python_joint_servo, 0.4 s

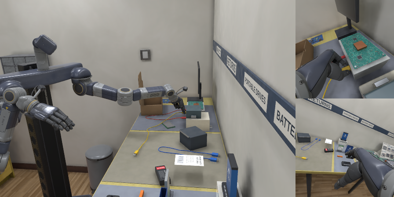R joints 43 59 -30 122 58 -99 34, 464 -162 261, 25 38 -89, 94 13 31, 96, tips 15 -12 123, 21 106 124, 4 106 125, -13 107 122, -28 104 102. L joints 22 81 85 42 -105 -50 73, 508 722 56, 34 19 -92, 49 -87 1, 3, tips 15 -33 125, 16 -57 126, 7 -45 63, -10 -43 56, -22 -42 51. Torso joints 562. Base. Camera 1359 -617 656, -63 71 -30, 76 65 -6
right.servo_j([0.748, 1.023, -0.522, 2.126, 1.009, -1.727, 0.602])
right.gripper.move(0.096)
right.move_thumb(0.015, -0.012, 0.123)
right.move_index(0.021, 0.106, 0.124)
right.move_middle(0.004, 0.106, 0.125)
right.move_ring(-0.013, 0.107, 0.122)
right.move_little(-0.028, 0.104, 0.102)
left.servo_j([0.375, 1.413, 1.483, 0.734, -1.826, -0.880, 1.277])
left.gripper.move(0.003)
left.move_thumb(0.015, -0.033, 0.125)
left.move_index(0.016, -0.057, 0.126)
left.move_middle(0.007, -0.045, 0.063)
left.move_ring(-0.010, -0.043, 0.056)
left.move_little(-0.022, -0.042, 0.051)
torso.move(0.562)
base.move(0.000, 0.000, 0.000)

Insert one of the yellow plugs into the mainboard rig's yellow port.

right.servo_j([0.748, 1.021, -0.523, 2.123, 1.008, -1.725, 0.600])
left.servo_j([0.358, 1.411, 1.493, 0.766, -1.801, -0.851, 1.235])
left.gripper.move(0.000)
left.move_thumb(0.020, -0.070, 0.107)
left.move_index(0.025, -0.018, 0.102)
left.move_middle(0.006, -0.045, 0.063)
left.move_little(-0.021, -0.042, 0.050)
